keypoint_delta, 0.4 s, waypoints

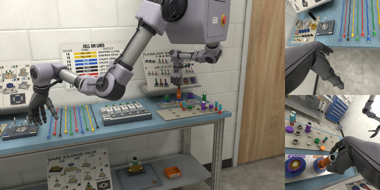R 245 417 1600, 0 100 -1, -24 -1 -97, 21, tips 14 22 124, 23 71 126, 5 44 74, -11 40 66, -27 38 59. L -431 381 963, 32 93 -19, 78 -37 -51, 96, tips 15 12 123, 26 -105 124, 5 -106 125, -16 -106 122, -40 -102 103. Base. Camera 1402, -1 28 96, 100 3 0

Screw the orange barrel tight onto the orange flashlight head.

R499499499500500495503500510t500506500i500495500m500500500r500500500l500500500 L500500500 B500500500
